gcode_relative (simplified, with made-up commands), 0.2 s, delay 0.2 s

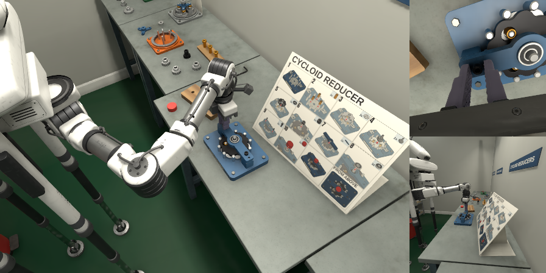R 697 -137 80, 0 0 -100, 0 -100 0, 19. Base. Camera 411 -754 846, 21 60 -77, 90 -42 -9

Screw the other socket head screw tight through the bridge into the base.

G91 G1 X0.0 Y0.0 Z0.0 A0.0 B0.0 C0.0 S0.0
